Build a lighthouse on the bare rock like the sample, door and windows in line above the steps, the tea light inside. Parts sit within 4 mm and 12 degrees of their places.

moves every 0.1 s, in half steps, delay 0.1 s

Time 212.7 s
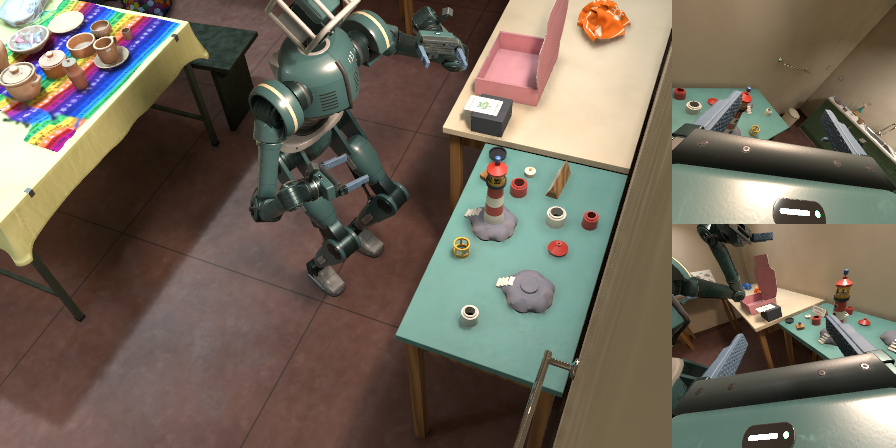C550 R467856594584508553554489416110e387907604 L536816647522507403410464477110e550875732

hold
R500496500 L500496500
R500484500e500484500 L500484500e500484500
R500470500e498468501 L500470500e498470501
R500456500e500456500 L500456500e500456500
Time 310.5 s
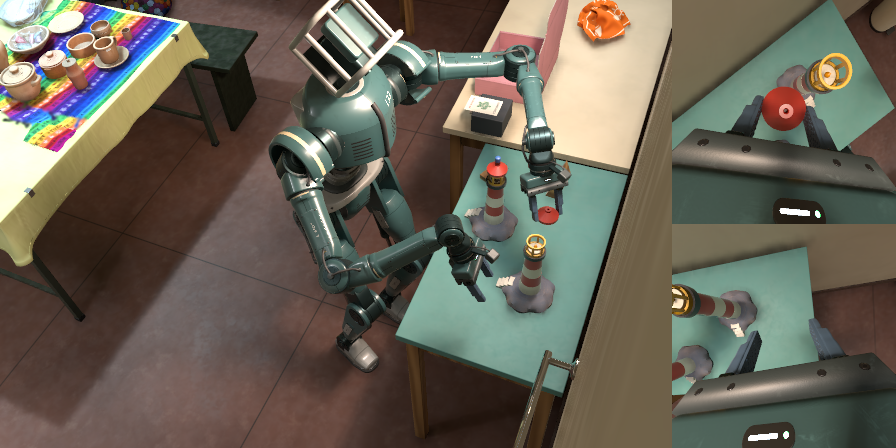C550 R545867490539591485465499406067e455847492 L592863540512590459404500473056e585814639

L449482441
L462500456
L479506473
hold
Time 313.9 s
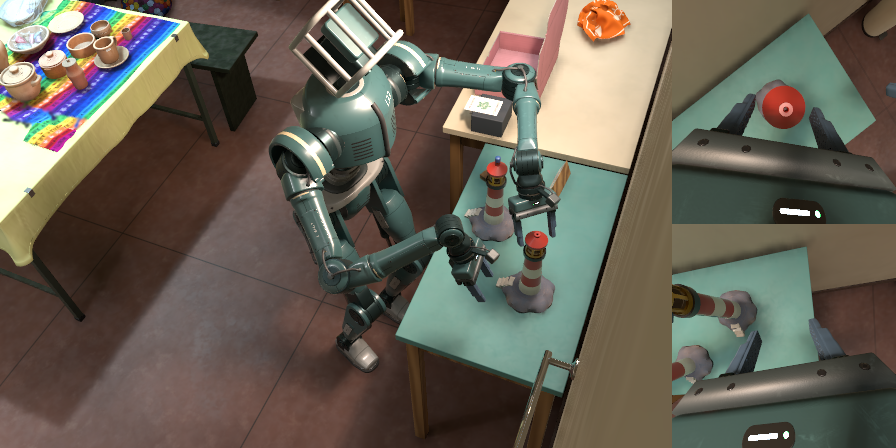C550 R545867490539591485465500406067e455847492 L583863523512590458404500473076e582814620

L530468560503494500500
L542484582503494500500
L546500594501494502500
L546516601501492502500
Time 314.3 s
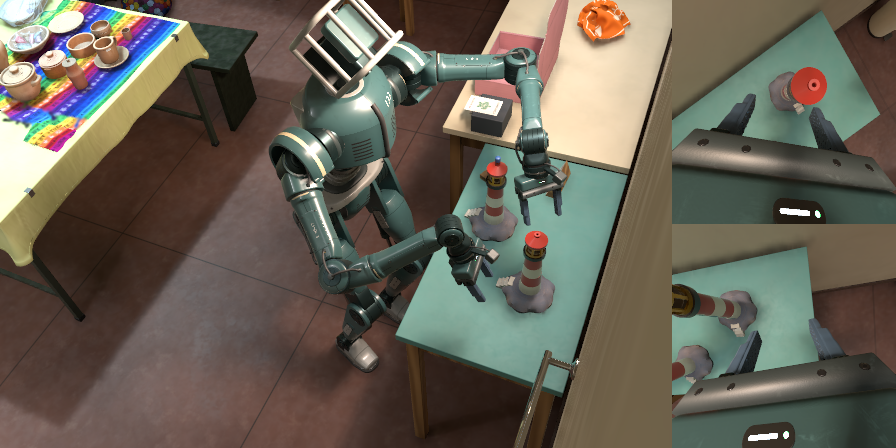C550 R545867490539591485465500406067e455847492 L590858537513591460405500469076e584810631

L541524600503492500500
L534530598503492500500
L530534599503492500500
L525540600501494502500
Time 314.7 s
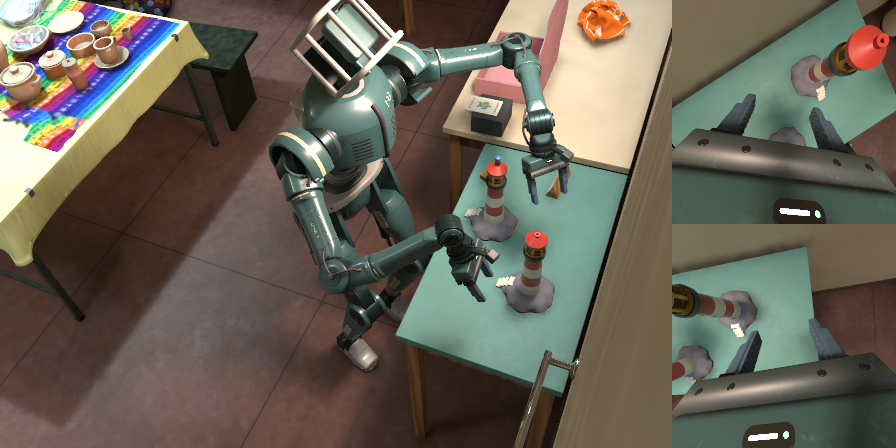C550 R545867490539591485465500406067e455847492 L598863559515591462407500463076e584813652

L521542601501494502500
L512544600503492500500e471504589
L507546599503492500500
L500550597501492502500
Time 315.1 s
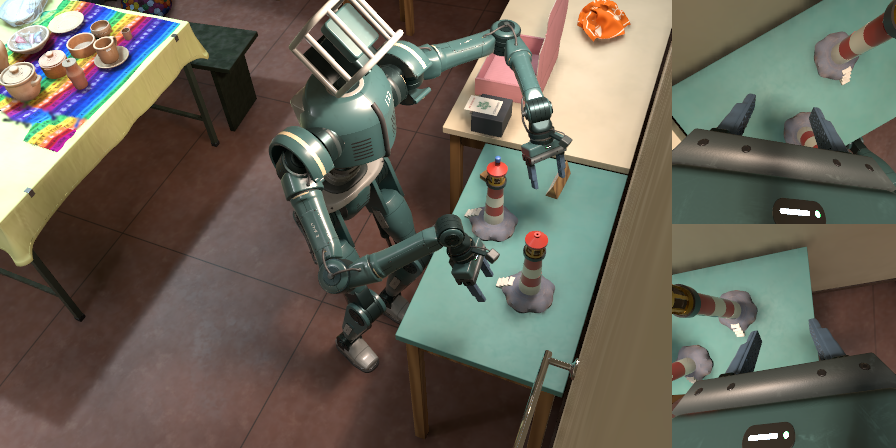C550 R546867490539591485465500406067e455847492 L601872580517592464409500458076e579815671

L493554597501492502500
L485554594503492500500
L477554590503492500500
L468556589501492502500
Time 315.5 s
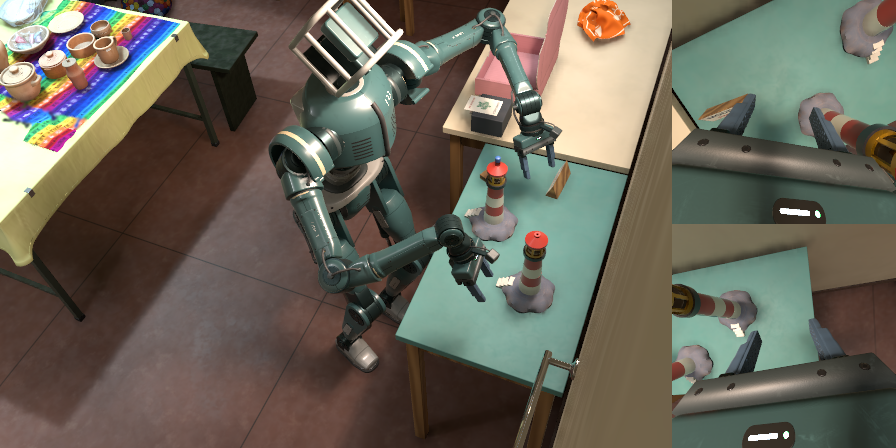C550 R545867490539591485465500406067e455846492 L599884601519592466412501453076e570815688

L461554587501492502500
L453556583501492502500
L446556581503492500500e452486546
L440554576503492500500e455488540
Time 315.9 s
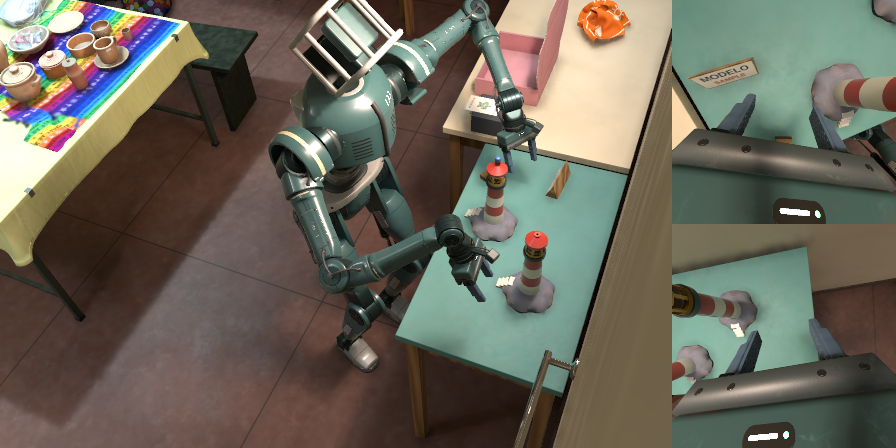C550 R545867490539591485465500406067e455846492 L590896619520592468414500448076e560813700

L438552570501494502500e459488535
L434550562501494502500
L435546556501492502500
L443538545
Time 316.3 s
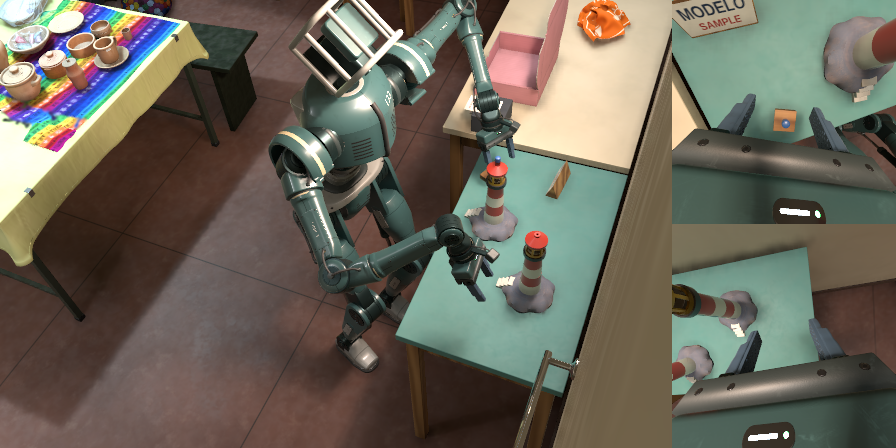C550 R545867490539591485465500406067e455846492 L576907633521593470417500444076e551810707

L461524528500496500500
L480512513
hold
hold
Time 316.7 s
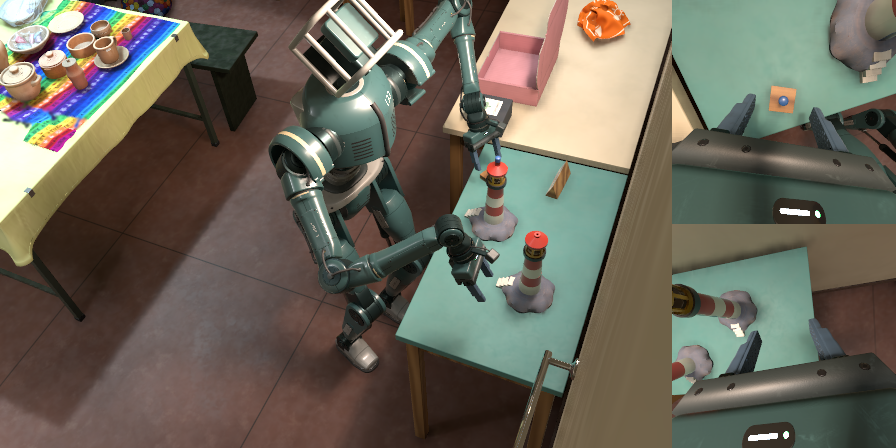C550 R545867490539591485465500406067e455846492 L569911639522593470419500442076e547809709

hold
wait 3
L503516498500500500492
L505532496
L505536493
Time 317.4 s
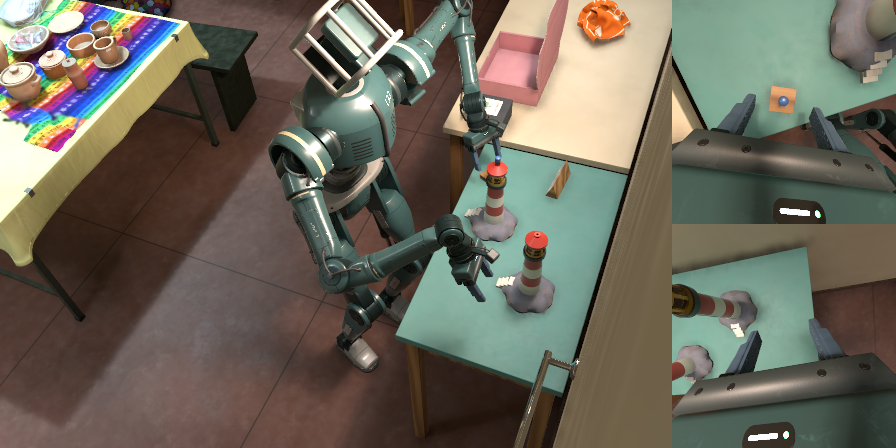C550 R545867490539591485465500406067e455846492 L569912638521593470419500442076e548810708

L505530493502500499492
L503524495
L503518498500500500492
L502510499
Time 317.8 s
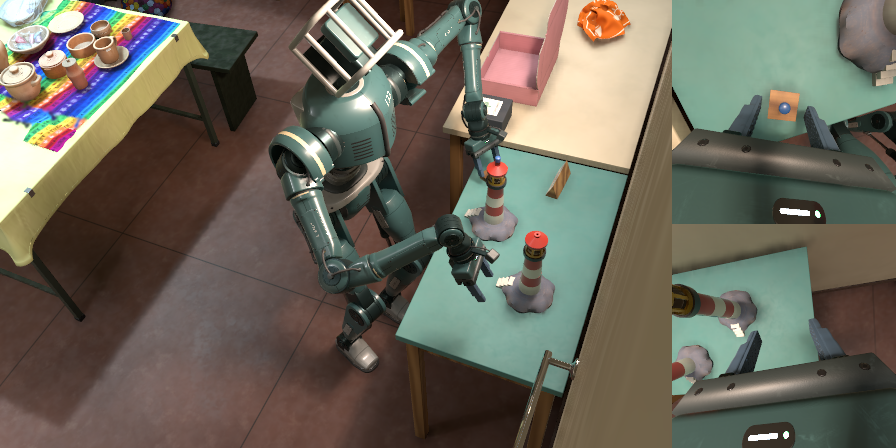C550 R545867490539591485465499406067e455846492 L570919637522593471419501442060e554813704

L498504501500500500492
L498500501
L500500500500500500492
hold
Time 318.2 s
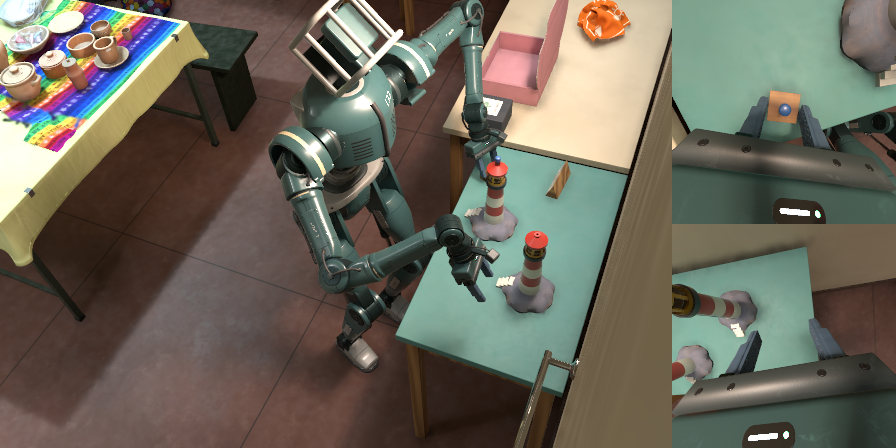C550 R545867490539591485465500406067e455846492 L570920637522593471419501442044e555814704

L500500500500500500492
hold
L500500500500500500492
hold
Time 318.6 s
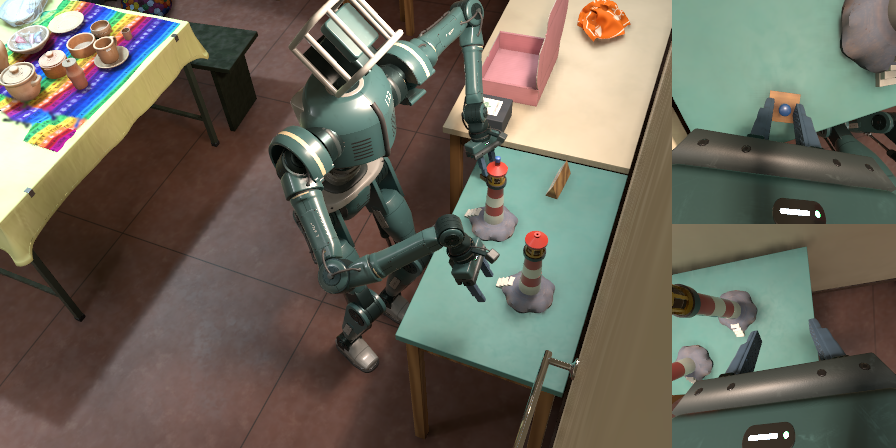C550 R545867490539591485465500406067e455846492 L570920637522593471419501442028e555814704

L500500500500500500492
hold
L500500500500500500494
hold
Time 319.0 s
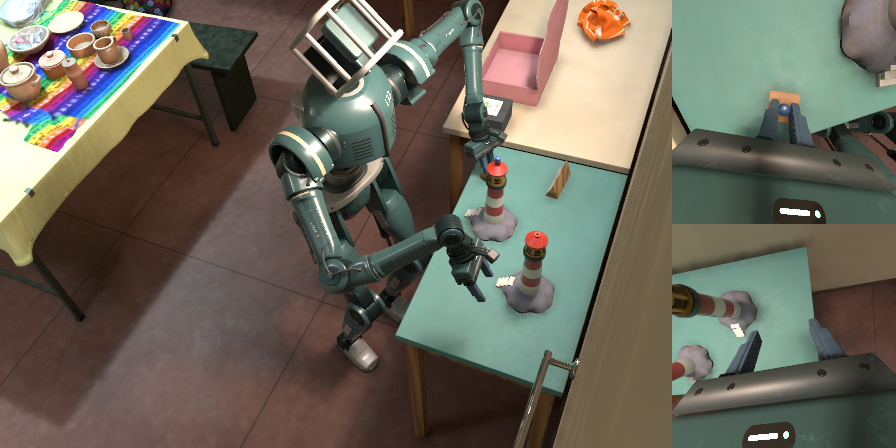C550 R545867490539591485465500406067e455846492 L570920637522593471419501442015e555814704

L500496500500500500494
L500486500
L500474500
L504462499
L512454496501502502500
